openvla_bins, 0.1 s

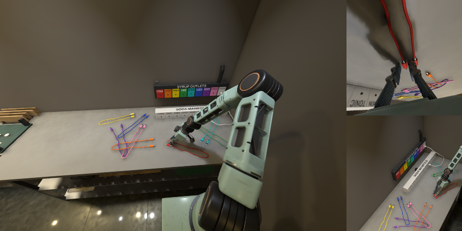R -11 184 861, -46 50 73, -35 65 -67, 24. Base. Head -4 44. Camera 757, 0 -72 -69

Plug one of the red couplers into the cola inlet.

128 128 128 128 128 128 0 128 128 128 128 128
